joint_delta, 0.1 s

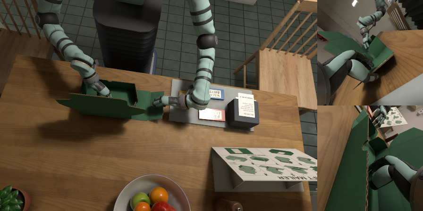R joints 33 24 -38 98 51 -68 2, 494 -42 17, 23 -5 -97, 48 87 7, 30, tips 13 18 104, 18 61 105, 4 61 105. L joints 28 33 -8 74 124 -96 -53, 486 211 31, 4 -40 -92, -10 91 -40, 22, tips 13 -22 105, 18 -57 105, 3 -57 105. Torso joints 233. Base. Camera 849 133 977, -35 8 -93, -11 99 12

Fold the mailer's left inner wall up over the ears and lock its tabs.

R494499499493496517490502t507498501i500500500 L525500485491531470507479t502481493i500511496m500505497 B500500500
